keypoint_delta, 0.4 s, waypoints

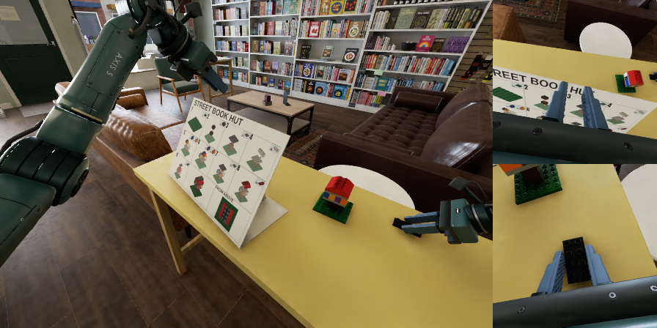R 446 437 365, -54 71 46, 65 0 76, 31. L -69 112 524, 51 71 49, 68 1 -73, 22. Base. Camera 453, 0 55 84, 100 0 0

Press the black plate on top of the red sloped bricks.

R500492500519501524479501476 L500500500 B500500500
